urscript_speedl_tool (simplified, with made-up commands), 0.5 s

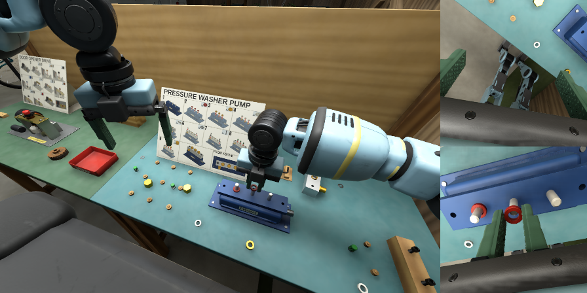R 102 421 280, 0 100 0, 94 0 -34, 21. L -171 229 265, 0 100 0, 100 0 10, 110. Base. Camera 543, 0 68 73, 100 0 0

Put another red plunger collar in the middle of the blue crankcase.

right: speedl(in_tool([0.000, -0.001, 0.052, 0.00, 0.00, 0.00]), a=5)
right: rq_move(232)
left: speedl(in_tool([0.000, 0.000, 0.000, 0.00, 0.00, 0.00]), a=5)
left: rq_move(0)
set_base([0.000, 0.000, 0.000])
